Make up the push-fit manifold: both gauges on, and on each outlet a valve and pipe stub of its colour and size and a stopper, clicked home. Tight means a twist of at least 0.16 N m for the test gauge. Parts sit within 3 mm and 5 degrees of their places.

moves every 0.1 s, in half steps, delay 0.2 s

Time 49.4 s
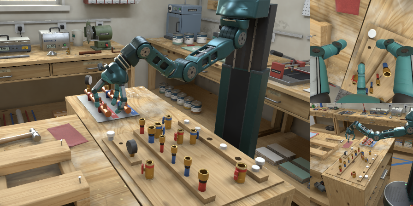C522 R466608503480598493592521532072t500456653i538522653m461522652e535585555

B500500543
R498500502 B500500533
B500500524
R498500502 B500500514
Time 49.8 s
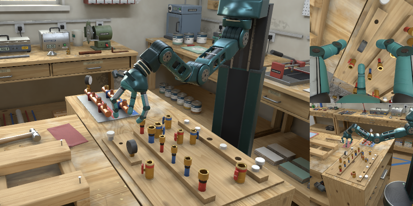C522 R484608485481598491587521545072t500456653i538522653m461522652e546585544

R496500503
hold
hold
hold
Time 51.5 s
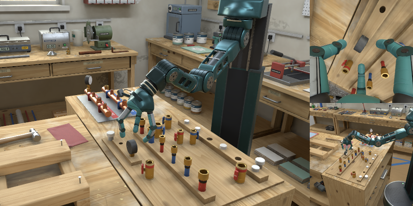C522 R488623481482598490586521547072t500456653i538522653m461522652e552593544

R500502500t500503500i497499500m502499500
R502516500t500505500i496497500m504497500
R502534500t500505500
R502546500t500506500i495497500m504497500
R500546502t500506500i495497500m504497500
R500536500t500506500m504497500
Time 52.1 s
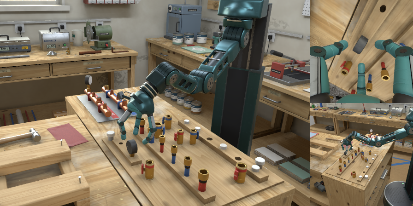C522 R489626480482598490586521547065t500460653i535520653m464521653e552594545

R500524500t500506500i495497500m504497500
R500512500t500506500i495497500m504497500
R500508500t500506500m504497500
Rt500506500i495497500m504497500
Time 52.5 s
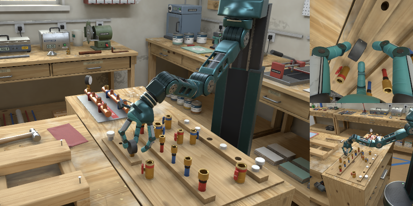C522 R489634480482598490586521547053t500467653i530517653m469518653e553597546

Rt500506500i495497500m504497500
Rt500506500m504497500
Rt500501500i495497500m504497500
Ri495497500m504497500
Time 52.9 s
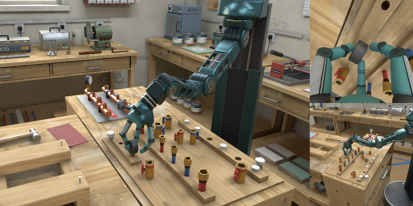C522 R489635480482598490586521547040t500474653i525514653m474515653e553598546

Ri495497500m505497500
Ri495497500m505497500
Ri495497500m505497500
Ri500500499m505497499
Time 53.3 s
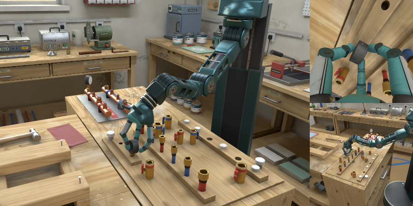C522 R489635481482598490586521547033t500474653i520511653m478513653e553598546

Rm505497499
Rt500501499m505497499
Rm505497500
Rm505497500
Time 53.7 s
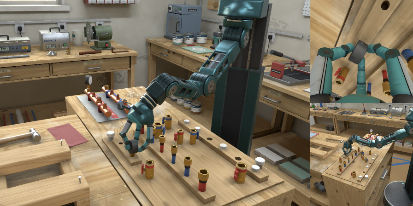C522 R489635481482598490586521547029t500473653i518510653m482510653e553598546

Rt500509497i492496497m508495496
Rt500523490i476486485m524486483
Rt500534481i464479471m536479467
Rt500538477i465480470m538478463
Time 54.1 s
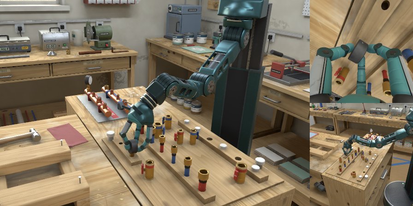C522 R489635480482598490586521547026t500473653i518510652m485509653e553598546

R498498500500500500500t500539475i469482473m534480467
Rt500540477i475484478m529482472
Rt500541476i478486481m526483475
R496494499i478485481m526482475
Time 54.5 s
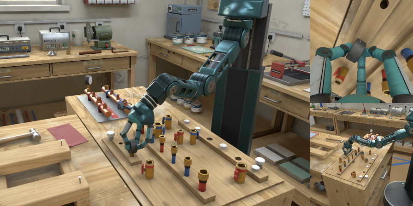C522 R489635481483598490586520547013t500471653i507504647m494504648e553597546

R496482499i479485481m525482475
R494466501i479484481m525481475
R482454513498504502500t500541475i480484481m524481475
R464452529498508502500i480483481m524480475
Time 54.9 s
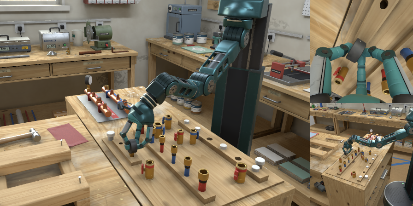C522 R489635481483598491586519547013t500471653i507504647m494504648e553597546

R447464554500514500500i481483481m523479475
R431472572502518498500t500541475i481482482m523479476
R427478583502520498500i482482482m523479476
R429482587502520498500i482482482m522478476
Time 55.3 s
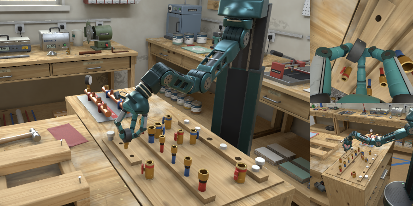C522 R483626486482598491588520543013t500471653i507504647m494504648e549594547

R434484588500520498500i482482483m522478476
R436484590500518498500i483482483m522478476
R439484594502518498500t500542474i484482483m521478476
R441484595502520498500i484482483m521477476
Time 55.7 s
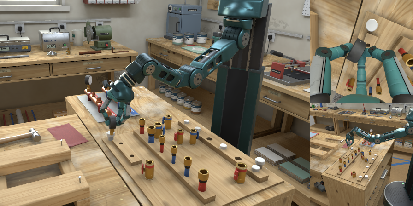C522 R468622504483598494594518530013t500471653i507504647m494504648e541592554

R445484599502520498500i485481484m520477477
R450484600502520498500i485481484m520477477
R454486601502520498500i486481485m520477478
R456486603500520498500i486481485m519476478
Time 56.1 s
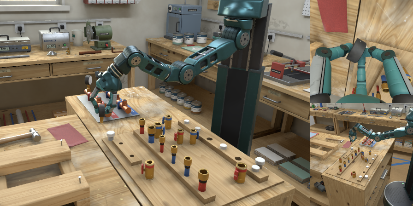C522 R456619523484599497597516517013t500471653i507504647m494504648e533590562

R460486605500520498500i487481486m519476478
R464486604502520498500t500542473i487481486m518476478
R468486605502520498500i488481486m518476478
R471486607500520498500i489481486m517475478
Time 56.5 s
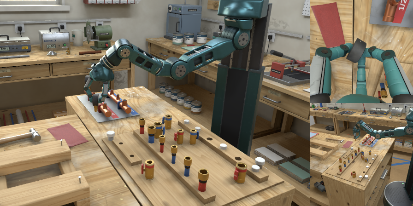C522 R446617544486599499599514503013t500471653i507504647m494504648e527588572

R475486609500520498500i489480487m517475479
R479488610500518498500i490480487m517475479
R483488611500518498500i490480487m517476479
R487488611499520496500i491479487m517476479
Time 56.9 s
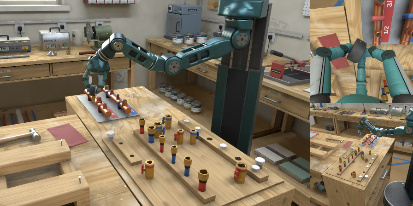C522 R440614566488599501599513489012t500471652i507504647m494504648e522586582

R492488612501520496500i491479487m517476479
R496488612502520498500i491479488m517476480
R500488611500520498500i491479488m517476480
R504488613500520498500t500542473i491479488m517476480
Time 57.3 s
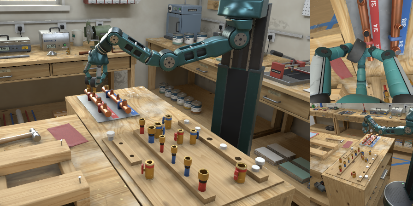C522 R437612589490600502596510475012t500471652i507504647m494504648e519584593

R508490612500520498500i491479488m517476480
R510490612500520498500i491479488m517476480
R513490607500520498500i491479488m517476480
R518492600500518498500i492479488m517476480
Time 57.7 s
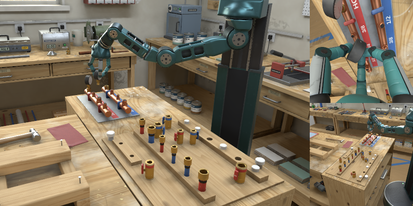C522 R437610613492600503592508462012t500471652i507504647m494504648e517583605

R518494584500514498500i492479488m517476480
R515496566500512498500i492479488m516476480
R510500545500508498500i492479489m516476480
R508502527500506500500t500543472i492479488m516476480
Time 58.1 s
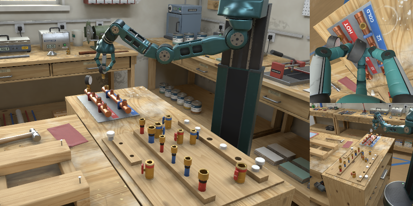C522 R440608633494600503587507450012t500471652i507504647m494504648e517582616

R504502512i492479488m516476480
Ri492479488m516476480
Ri492479488m516476480
Ri492479489m516476480
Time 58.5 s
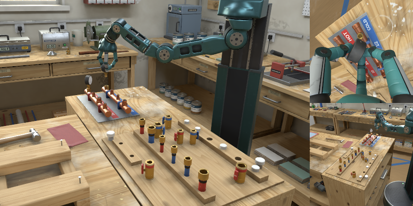C522 R442609640495600503584506446012t500471652i507504647m494504648e518582619

Ri492479489m516476480
Ri492479489m516476480
Ri492479488m516476480
R500498498i492479488m516476480
Ri492479488m516476480
Ri492479489m516476480
Ri492479488m516476480
Ri492479488m516476480
R502506500i492479488m516476480
R502520500498500498500i492479488m516476480
R502532500i492479488m516476480
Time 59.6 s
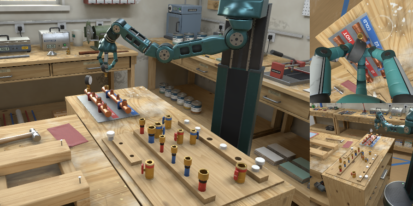C522 R441609640495600504584506447012t500471652i507504647m494504648e518582619

R500538500i492479488m516476480
R500538500i492479488m516476480
R500534500i492479488m516476480
R502526500i492479488m516476480
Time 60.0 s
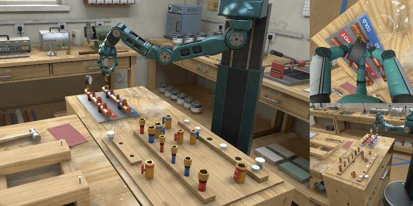C522 R442615640496600502584505446012t500471652i507504647m494504648e519584619

R502520500i492479488m516476480
R500512500i492479488m516476480
R500510500i492479488m516476480
R500508500i492479488m517476480
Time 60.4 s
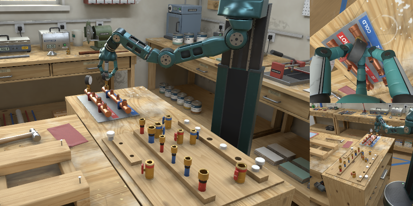C522 R442621640496600503584505447012t500471652i507504647m494504648e520588619

R500506500i492479488m517476480
R498506500500508500500i492479489m517476480
R496506499500522500500i492479489m517476480
R496506499500532500500i492479489m517476480
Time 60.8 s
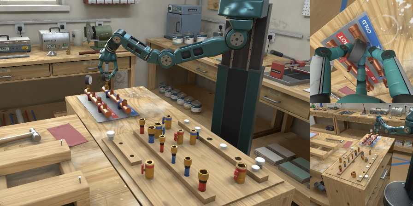C522 R442622640495600503584506446012t500471652i507504647m494504648e520588619

R496504499500536500500i492479489m517476480
R496500499500530498500i492479489m517476480
R496496501i492479489m517476480
R498494500500506500500i492479489m517476480
